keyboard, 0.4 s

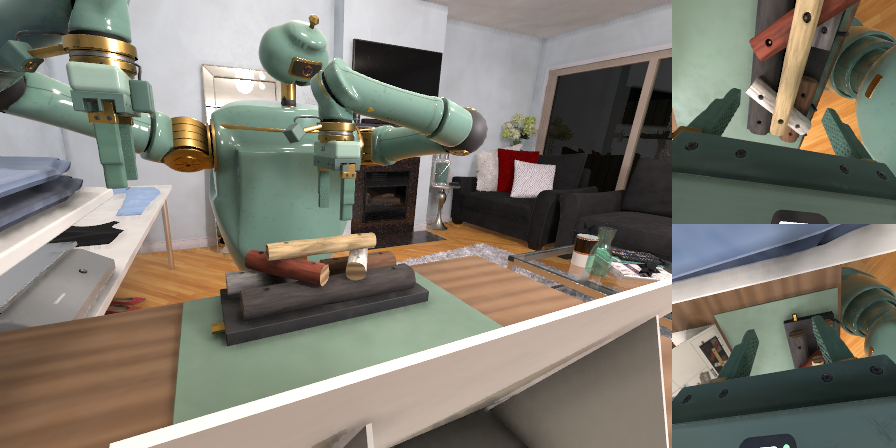R -274 51 400, 0 100 0, -40 0 91, 66. L -1 125 571, 0 100 -1, -38 1 92, 100. Base. Camera 332, 1 27 96, 100 -2 0

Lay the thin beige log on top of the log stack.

L> d69 r30 w11
